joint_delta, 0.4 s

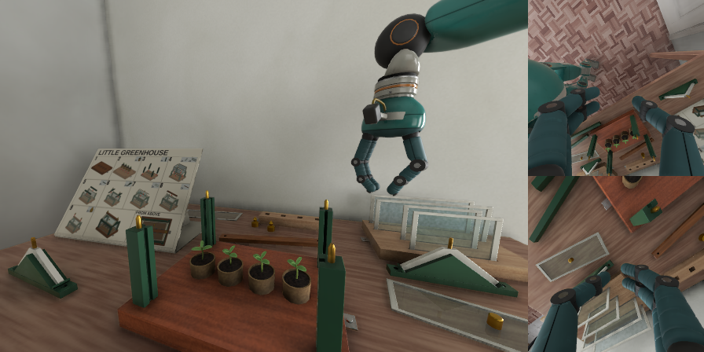R joints 109 93 -97 111 107 -80 22, 407 -355 186, 2 1 -100, 96 28 2, 15, tips 0 -16 145, 12 15 147, -12 16 147. L joints 115 89 -73 123 -57 100 77, 315 255 312, -1 0 -100, 97 26 0, 45, tips 0 32 146, 12 -31 147, -12 -31 147. Torso joints 481. Base. Head -22 8. Camera 194 -35 247, 92 -37 -14, -37 -93 0

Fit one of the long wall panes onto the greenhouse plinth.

R440579490393481507581501t500499500i500500500m500500500 L500500500500500500500501t500500500i500499500m500500500 B500500500
